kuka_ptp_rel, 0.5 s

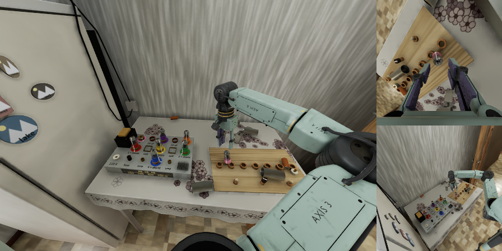R joints 47 109 -86 101 -72 102 -97, 692 5 130, -10 -19 -98, 47 86 -22, 41. Torso joints 573. Base. Head 20 38. Camera 237 30 565, 74 27 -62, 34 -94 0

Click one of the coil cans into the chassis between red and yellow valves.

PTP_REL {A1 6.05, A2 -2.51, A3 6.89, A4 2.21, A5 0.93, A6 -4.84, A7 -5.28}
